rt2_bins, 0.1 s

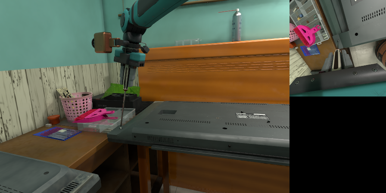R 918 70 231, 17 15 -97, -76 -61 -23, 28. Camera 216 289 320, 90 -38 -20, -40 -92 -5

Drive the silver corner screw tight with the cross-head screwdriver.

0 127 129 128 128 128 128 255
